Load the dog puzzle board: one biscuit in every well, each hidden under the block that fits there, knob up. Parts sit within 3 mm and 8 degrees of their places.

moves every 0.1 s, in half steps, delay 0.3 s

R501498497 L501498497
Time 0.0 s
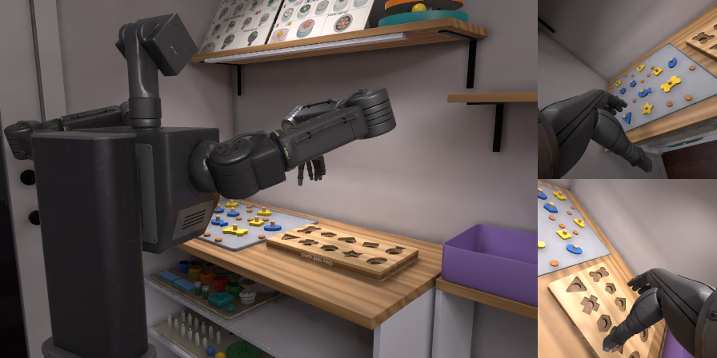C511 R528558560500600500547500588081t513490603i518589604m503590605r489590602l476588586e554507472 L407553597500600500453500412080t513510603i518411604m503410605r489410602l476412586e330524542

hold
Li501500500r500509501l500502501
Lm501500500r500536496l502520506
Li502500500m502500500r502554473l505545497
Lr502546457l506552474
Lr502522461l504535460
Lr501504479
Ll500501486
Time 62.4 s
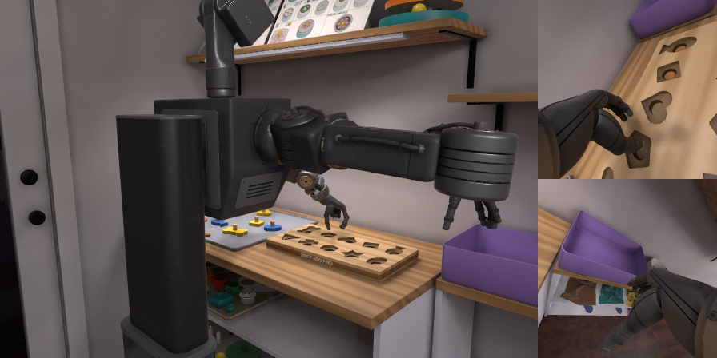C511 R607567468500600500597500524081t513490603i518589604m503590605r489590602l476588586e569521387 L553604594500600501403500476036t513485604i520436605m505436605r492466555l482468550e462534588

L323500579500530500500e365498494
L320500566500530500500e366502483
L316498555500532500500e373498475
L312498544500532500500
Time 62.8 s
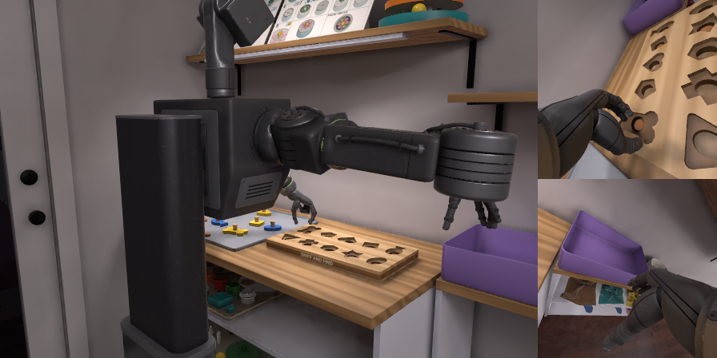C511 R607567468500600500597500524081t513490603i518589604m503590605r489590602l476588586e569522387 L526604610500600501400500492036t513485604i520436605m505436605r492466555l482468550e440531592

L310498535497534500500
L309498523497534500500
L309498511499536502500
L314500499500534500500
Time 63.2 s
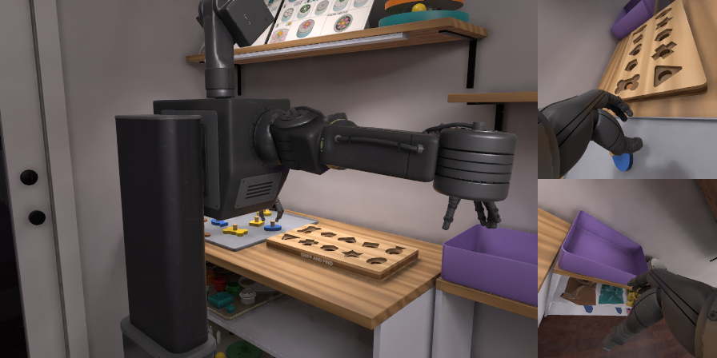C511 R607567469500600500597500524081t513490603i518589604m503590605r489590602l476588586e569522387 L497604619500600501400500509036t513485604i520436605m505436605r492466555l482468550e418530589

L323500488500534500500
L342500481499530502500
L366498477499526502500
L399504478499520502500
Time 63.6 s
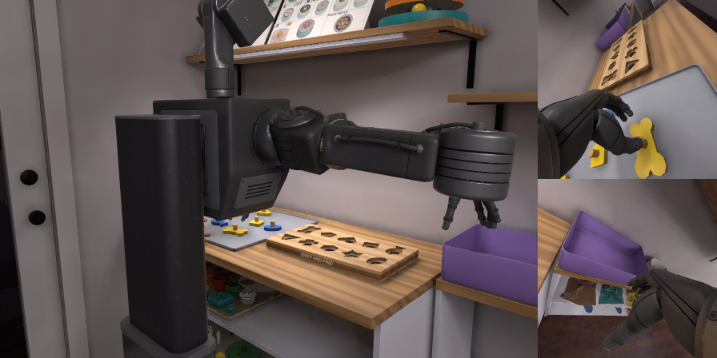C511 R607567469500600500597500524081t513490603i518589604m503590605r489590602l476588586e569522387 L466604621500600501404500528036t513485604i520436605m505436605r492466555l482468550e402528582

L432514482499514502500
L462518489
hold
hold
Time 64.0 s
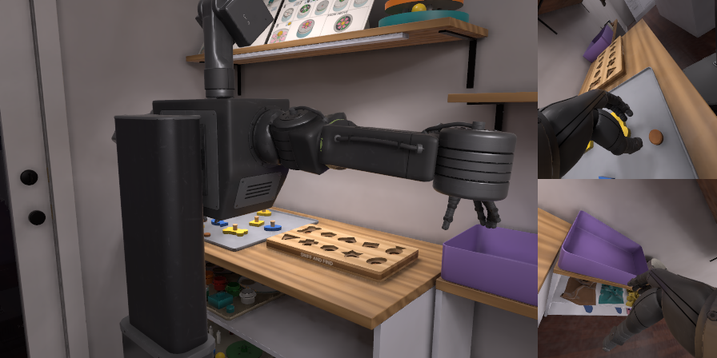C511 R607567469500600500597500524081t513490603i518589604m503590605r489590602l476588586e569522388 L445604618500600501409500541036t513485604i520436605m505436605r492466555l482468550e392523576

hold
L498500496
hold
L500502497
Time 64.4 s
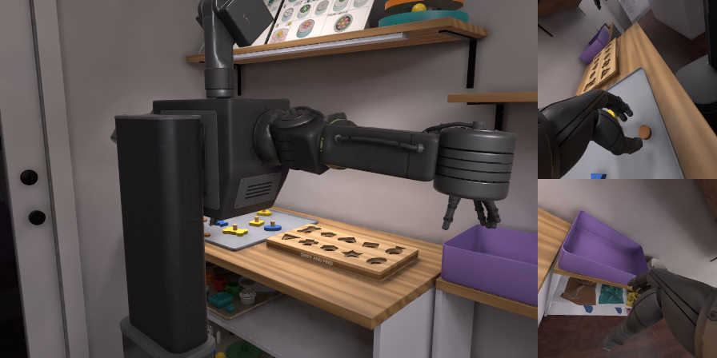C511 R607567469500600500597500524081t513490603i518589604m503590605r489590602l476588586e569522388 L442606617500600500410500543036t513485604i520436605m505436605r492466555l482468550e392523576

L498516499
L500530497
L500544497
L500550497t500497500i500503500m500503500
L498544499t500495500i500505500m500505500
